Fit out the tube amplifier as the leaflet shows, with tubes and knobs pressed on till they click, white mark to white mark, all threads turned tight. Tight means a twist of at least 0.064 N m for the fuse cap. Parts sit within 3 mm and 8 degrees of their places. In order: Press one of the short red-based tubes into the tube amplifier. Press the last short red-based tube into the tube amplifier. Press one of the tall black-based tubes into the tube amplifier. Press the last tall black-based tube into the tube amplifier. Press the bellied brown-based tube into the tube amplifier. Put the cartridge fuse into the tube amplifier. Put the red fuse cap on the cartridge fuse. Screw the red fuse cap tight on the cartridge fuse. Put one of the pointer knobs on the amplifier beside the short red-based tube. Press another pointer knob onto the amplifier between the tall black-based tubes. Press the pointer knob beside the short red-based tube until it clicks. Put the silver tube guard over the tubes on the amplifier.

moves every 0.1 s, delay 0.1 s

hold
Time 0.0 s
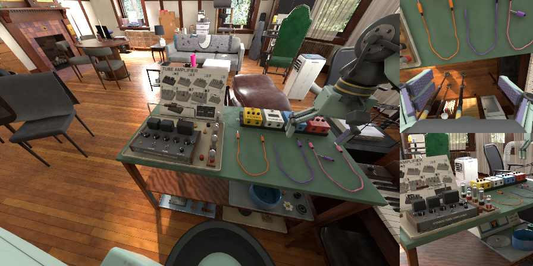C544 R585572319500600500595500468120e588541234

Re503506502
Re508516507
Re510521510
Re508518508
hold
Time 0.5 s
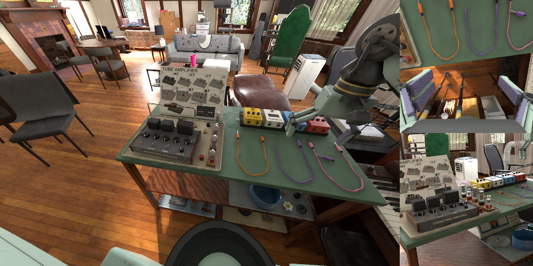C544 R585572319500600500595500468120e590546236

hold
hold
B505503500
B516509500
B530517500
B541523500
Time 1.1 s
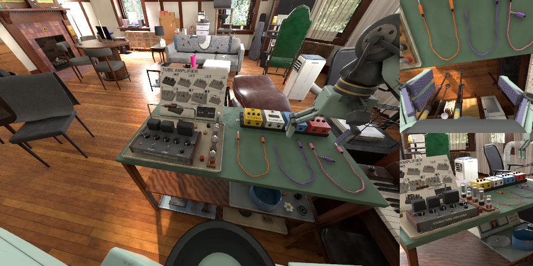C543 R585571319500600501595500468120e591548238

B545525500
B541523500
B531517499
B514508499
hold
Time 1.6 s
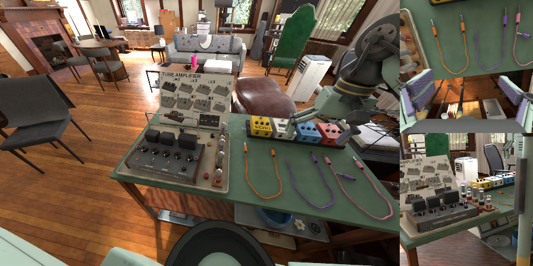C544 R585572319500600500595500468120e591548236

hold
hold
hold
hold
hold
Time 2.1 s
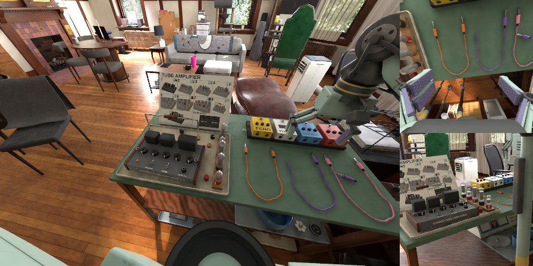C544 R585572319500600500595500468120e591548237

R494500500500500500460e496491496
R485500500500500500460e492482493
R470501498500500500460e493484494
R457504498500500500460e496491498
R446510498500500500460e497494502
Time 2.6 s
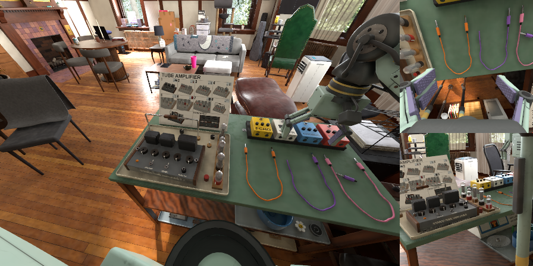C544 R579572319500600500595500468110e589543235

R437516497500500500460e499496507
R433520497500500501460e502501514
R434522497500500501460e501499519
R435524498500500501468e498493522
R437524497e498495529
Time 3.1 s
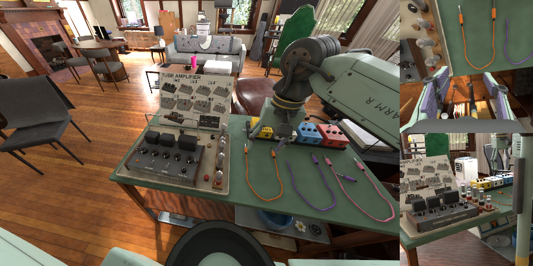C544 R548580317501600500595499468065e588541240

R444522497e501503534
R455520498e504513537
R470515499e503512528
R483510500
R494504500
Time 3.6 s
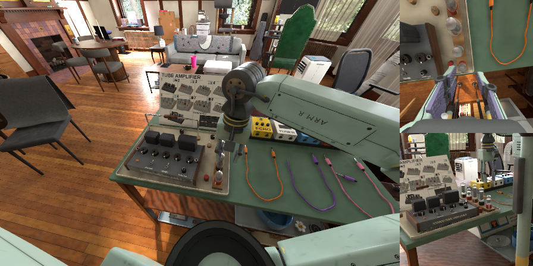C544 R523591316501600500595499468042e588542255

R498501500
hold
hold
R499505500
R499511499
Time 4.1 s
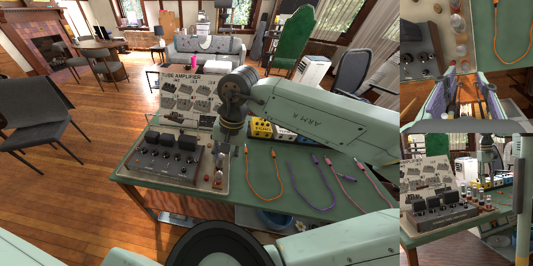C544 R521592316500600500595500468042e588542257

R498520498
R498528496500499501500
R497535495
R497538495
R496536496e503509503
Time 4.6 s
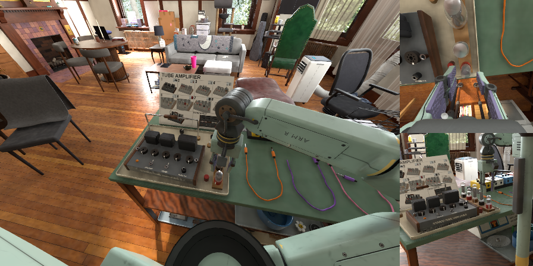C544 R520605315499600500595501469042e590547257

R497533496
R498524496
R499516497500500500472
R499506500
R499502500
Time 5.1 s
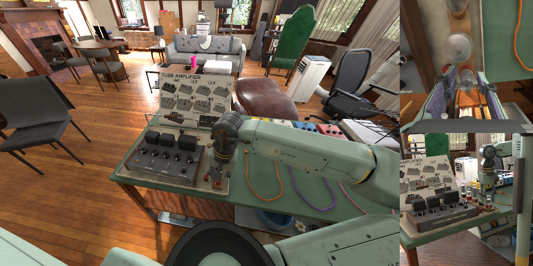C544 R519618313500600500595500469041e592551259

R500500500
hold
hold
hold
hold
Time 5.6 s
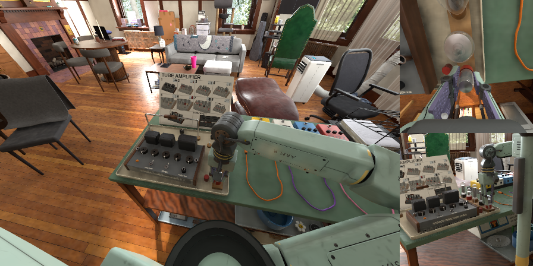C544 R519618313500600500595500469027e592551259

hold
hold
R500497500
R500493500
R499486501
R495480502500499500500
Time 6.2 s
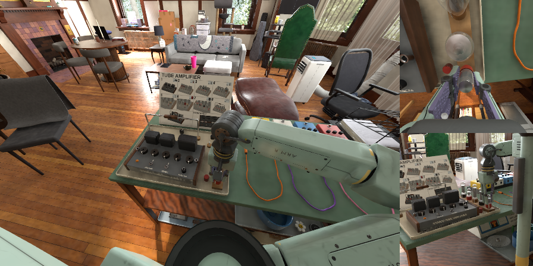C544 R519617313500600500595500469026e592551259

R486476506500496500500
R474474511500493500500e490494534
R460473518500490500500e483496555
R449474522500488500500e473491565
R443474524500486500500e465495572
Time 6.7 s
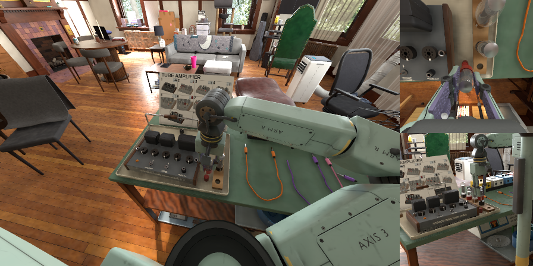C544 R506603318500600500598500479026e587547272

R440476525500486500500e459497569
R441482526500486501500e454495560
R440487526501486501500
R440493525501486501500
R441498525501486501500
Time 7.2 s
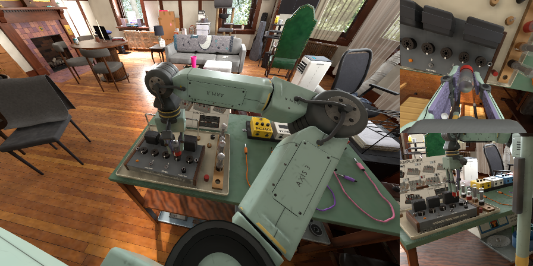C544 R476594331500600499600500504026e565543305

R445508524501486500500
R453516521501488501500
R467519515501492501500
R480517510501495501500
R491511505
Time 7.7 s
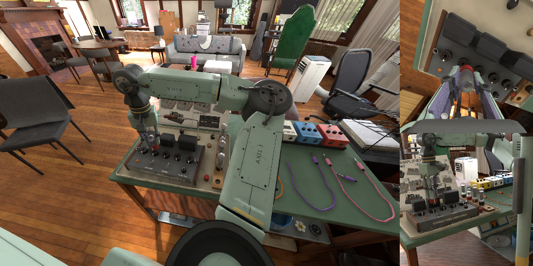C544 R452599341500600499597500524026e541545322

hold
hold
hold
hold
R500502500
R500504499499500500500
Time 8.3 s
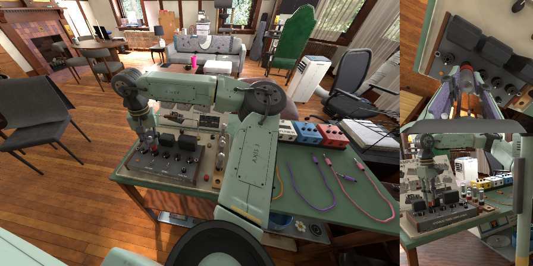C544 R451601342500600500597500525026e539547323

R500505499
R500505500
R500506500
R500506500
R501507500
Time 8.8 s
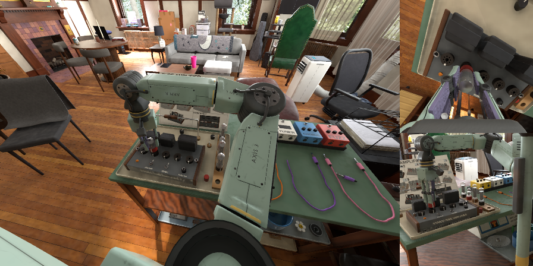C544 R451603342499600499597501525026e539548323

R501506500
R501505500
hold
hold
hold
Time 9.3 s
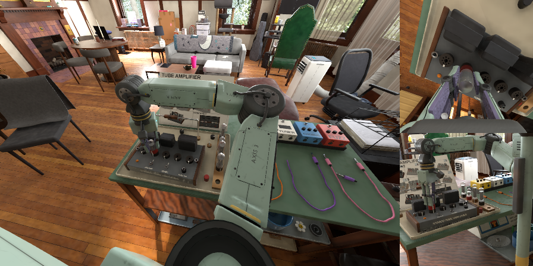C544 R451606342499600499597501525026e540549324

R501503500
R501507500
R501510500
R501513500
R501513500
R501512500
R501505501
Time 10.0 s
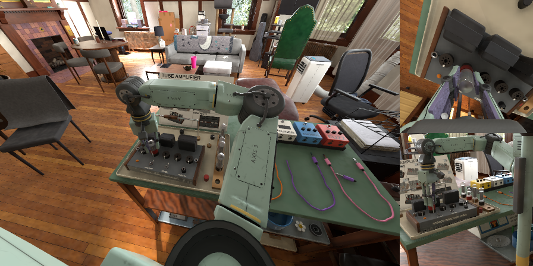C544 R451606342499600500597501525026e540550324

R501499500
R501497500
hold
hold
R500499500500500500500
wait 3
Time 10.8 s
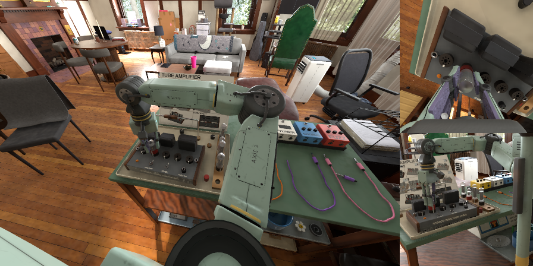C544 R451606342499600499597501525026e540549324

R500500500
hold
hold
hold
R500500500500500500510
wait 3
R500498500
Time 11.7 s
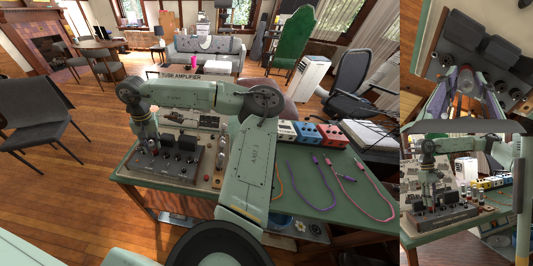C544 R451606342499600499597501525036e540549324

R500491500500500499500
R501480500
R502467500
R506461501
R517466504
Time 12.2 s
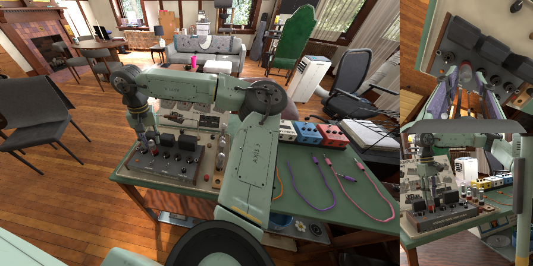C544 R451596342500600500597501525037e539546323

R531477507
R547489511500499500500
R560496513500499500505
R567500515
R567501515500499499500
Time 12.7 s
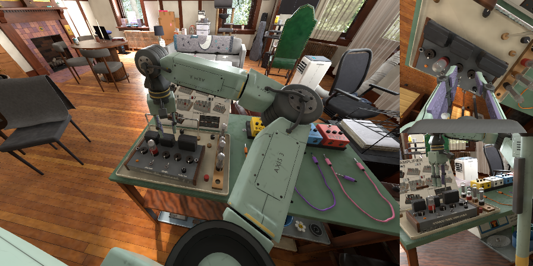C544 R473588346499600500597501526037e553545315

R569505515
R568511515500499499500e537515470
R569520515500499499500e535517469
R567527515500499499500e531508465
R562530513500499499500e526508468
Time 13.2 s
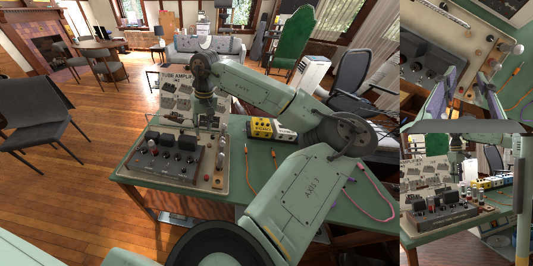C544 R508594354499600500596501527042e574553300

R553528512e520511475
R537522508e513512485
R522514505
R509506502
hold
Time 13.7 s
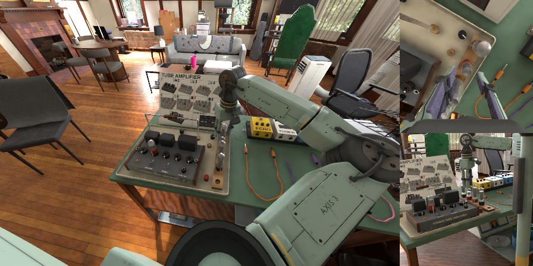C544 R528605359500600500596500528042e583558289

hold
hold
R500503500
R500507500
R499515500
R499521500500499500500
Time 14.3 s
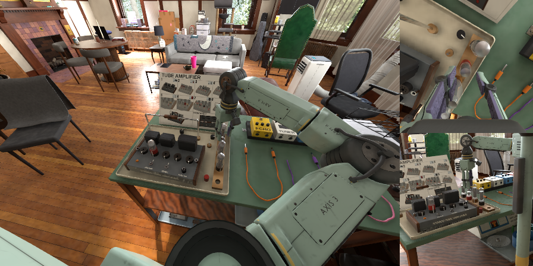C544 R528606359500600500596500528042e583559289

R499525500
R499524500
R499518500
R499512500500500500472
hold
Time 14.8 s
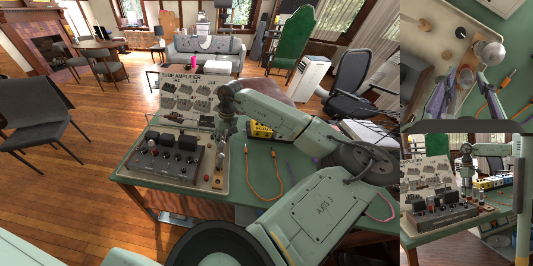C544 R528617359500600500596500529042e584564289

hold
hold
R500500500
hold
hold
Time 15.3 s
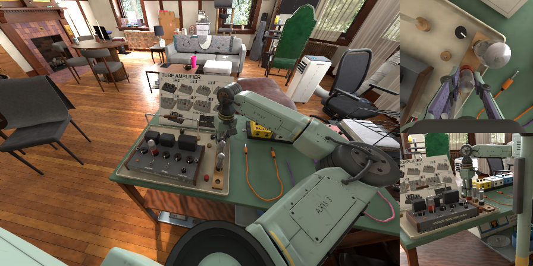C544 R528618359500600500596500529027e584565289

hold
hold
hold
R500493500
R499483500
R494467499500502500500
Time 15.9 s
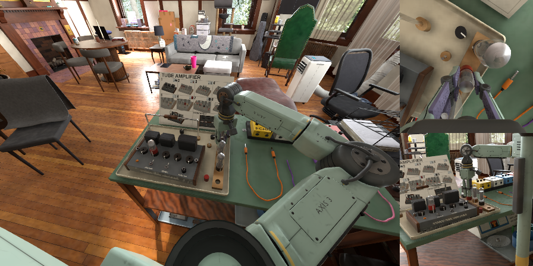C544 R528618359500600500596500529026e584565289

R485454498500505500500
R469443496500509500500
R455441493500513500500
R441447491500517500500
R433457490499519500500
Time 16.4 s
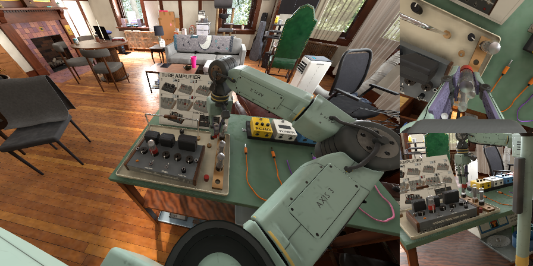C544 R516594357500600500598500517026e578551293

R429473489499520500500
R428486489500521501500e460483530
R429496489500521501500e459496534
R428500489500521501500e455503537
R430501490500521501500e452498531
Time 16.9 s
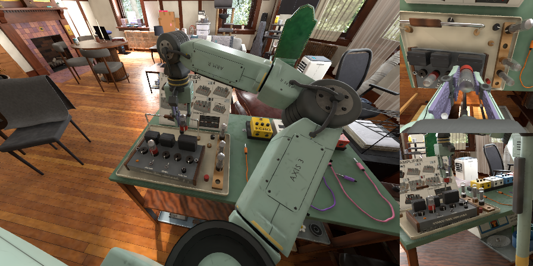C544 R481581352501600500598499482026e557539308

R429501489501521501500e448502530
R432501489501520501500e447501525
R440505491500518501500e452501519
R453514494500514501500e462510518
R468526496500510501500e475520517
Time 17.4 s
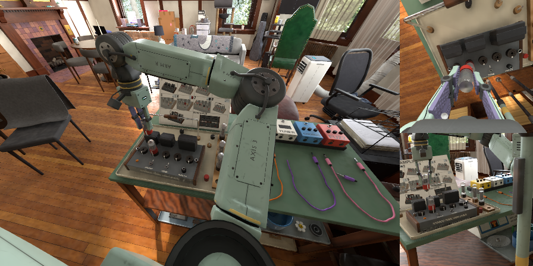C544 R447581346501600500586499449026e532538322

R484538498
R494542500
R499535500
R501522500501500500500
R501511500
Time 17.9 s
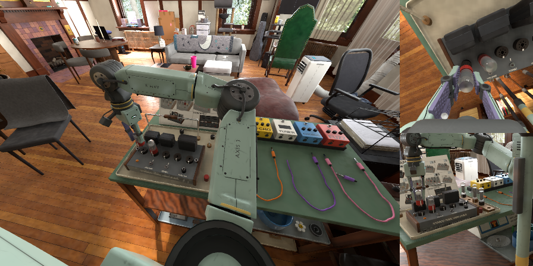C544 R438598345500600499581500442026e526548328

hold
hold
R500500500
hold
R499501500499500500500
R499502500
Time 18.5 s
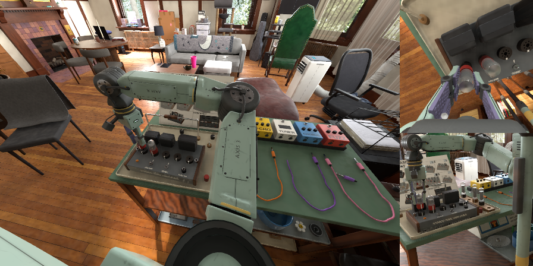C544 R438601345500600500581500442026e526549328

R499504500
R499505500
R500506500
R500506500
R500506500
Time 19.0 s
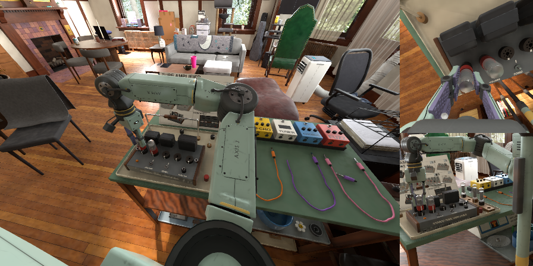C544 R437603345500600499581500442026e526550329

R500506500
R500504500
R500502500
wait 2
R500504500
R500507500
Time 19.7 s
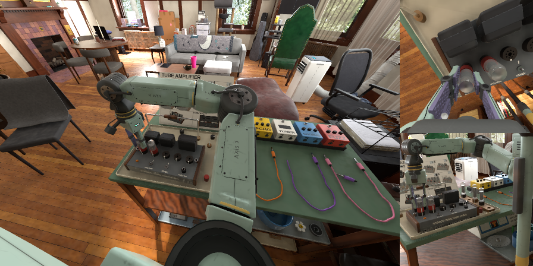C544 R437606345500600499581500442026e526551329

R500510500
R500513500
R500513500
hold
R500505500
R500499500
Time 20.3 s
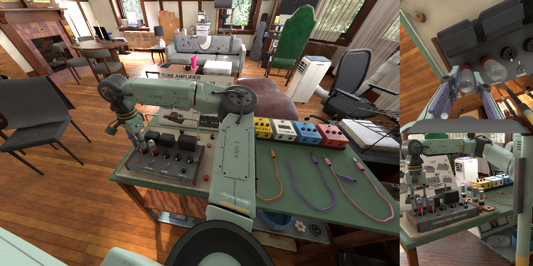C544 R437606345500600500581500442026e526552330

R500497500
hold
hold
R500500500500500500500
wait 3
R500500500500500500510
hold
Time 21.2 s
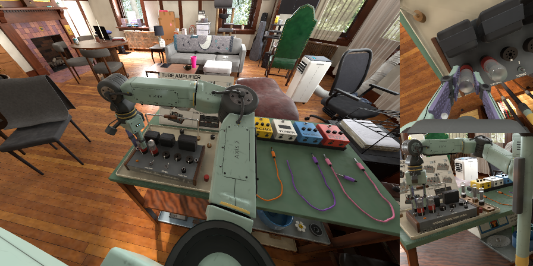C544 R438606345500600500581500442026e527552329

hold
hold
R500498500
R500493500
R500485500
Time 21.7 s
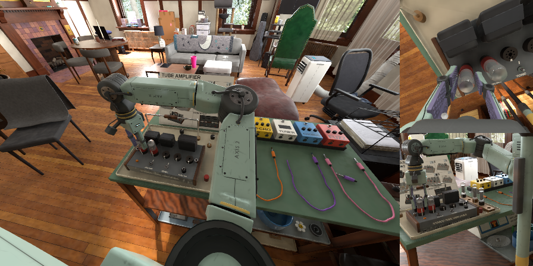C544 R438606345500600500581500442037e527551329

R500477500
R502472501
R507472503500502500500
R517476506500504500500
R530485510499506500500
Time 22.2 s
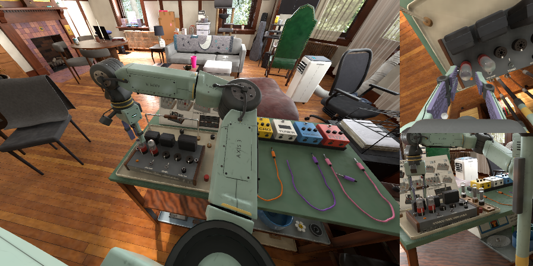C544 R439594345500600500581500441036e527546327

R544492514499509499507
R556498517500511499500
R564499520500513500500
R566500521500514500500
R569500522500514499500
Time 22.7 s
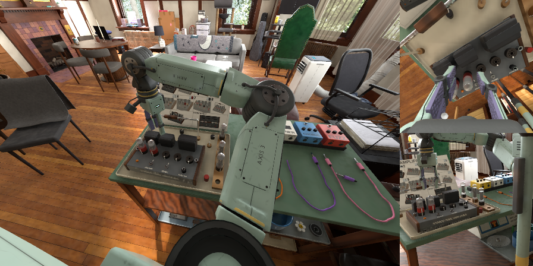C544 R462590352500600500570500429044e545546320

R569500521500514499500
R568500521500514500500
R567501521500514500500
R566501521500513499500
R567500521500514499500
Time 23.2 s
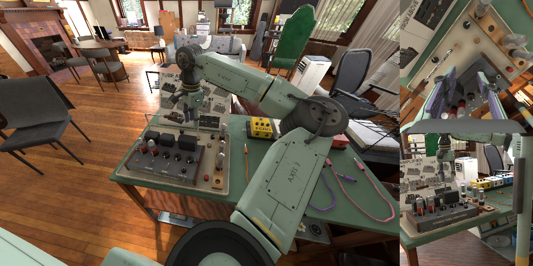C544 R496590363499600500550500414044e565549307

R564503520500513499500
R555510517500511499500
R543516514500509499500
R529518510500507499500
R516515505
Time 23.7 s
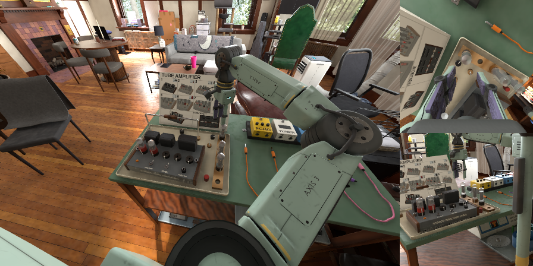C544 R526593373499600499531499405043e574552299

R507508502
hold
hold
hold
R499504501
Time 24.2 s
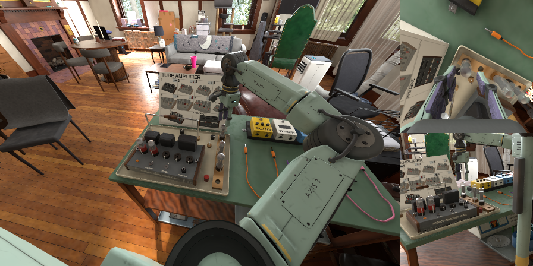C544 R531597374500600499529499404044e576554298

R500508501
R500516500500501500500
R500522500501501500500
R499527500
R499525500
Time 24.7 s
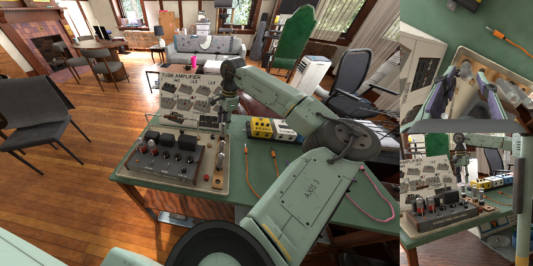C544 R531603374500600500528500404043e577557298

R500520500
R500512500500500500472
R500505500
R500502500
hold
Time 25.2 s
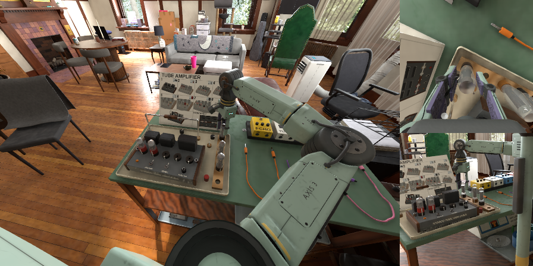C544 R530612374500600500528500404036e578561298

hold
hold
hold
hold
hold
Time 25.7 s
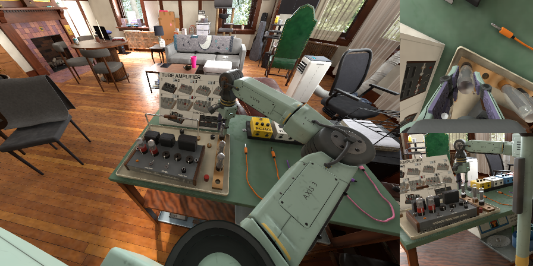C544 R530612374500600500528500404028e578561298

hold
R500493500
R499483499
R495467495500497500500
R489453488500493500500
R478444478500487500500
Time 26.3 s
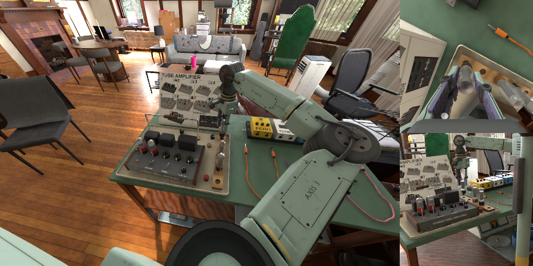C544 R529602373500600500530500405028e577558298

R468443468500481500500
R457450461500476500500
R450461458499472500500
R445478461499471500500
R442491465499470500500
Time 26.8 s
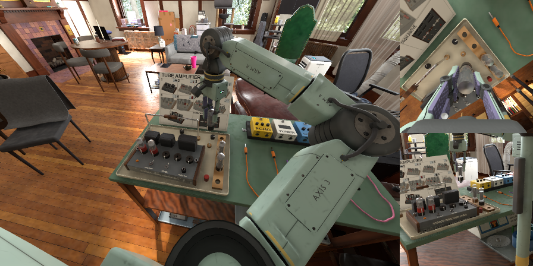C544 R510578355500600501564501423028e574546296

R440499470499470500500
R437502473499470500500
R437510478499471500500
R438520482499473501500
R447532488499477501500
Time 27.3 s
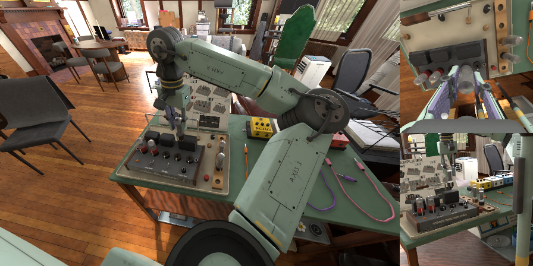C544 R478579341501600501594499465028e561544309

R461538493500483501500
R476534497500490501500
R489523499500496501500
R497511500
hold
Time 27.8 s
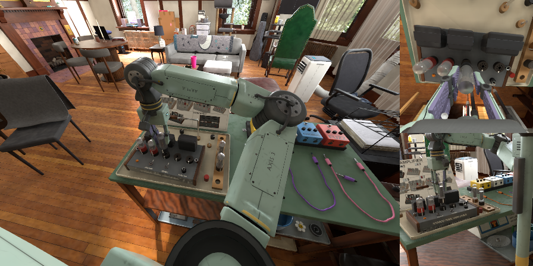C544 R464594339500600500599500486028e550551319

hold
R500500500
R500500500500499500500
R500501500500497500500
R499502500500496500500
R499504500500497500500
